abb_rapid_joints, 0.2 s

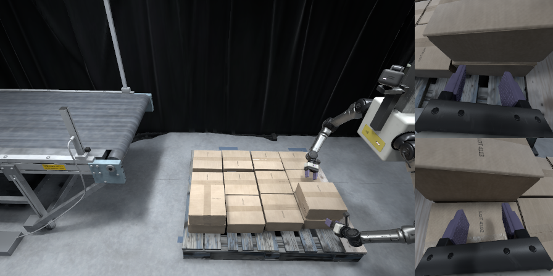R joints 5 41 -58 96 100 -24 73, 303 -96 339, 18 85 -49, 94 -1 34, 60. L joints -9 48 -30 84 120 -51 46, 309 297 334, 18 -85 -50, -94 0 -33, 60. Torso joints 25. Base. Camera 1116 1144 1621, 0 -80 -60, -100 -1 2
T_ROB_R: MoveAbsJ [5.3,40.6,-58.1,96.3,99.6,-23.8,72.8], vmax, fine, tool0;
T_ROB_R: g_MoveTo 60.0;
T_ROB_L: MoveAbsJ [-8.7,48.1,-29.6,84.4,120.0,-50.8,46.4], vmax, fine, tool0;
T_ROB_L: g_MoveTo 60.0;
Set_torso [25.1];
Set_base [0.0,0.0,0.0];

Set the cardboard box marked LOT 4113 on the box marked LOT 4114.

T_ROB_R: MoveAbsJ [5.3,37.5,-58.3,92.6,99.7,-23.9,70.7], vmax, fine, tool0;
T_ROB_L: MoveAbsJ [-7.0,46.0,-32.1,81.8,119.7,-49.5,44.9], vmax, fine, tool0;
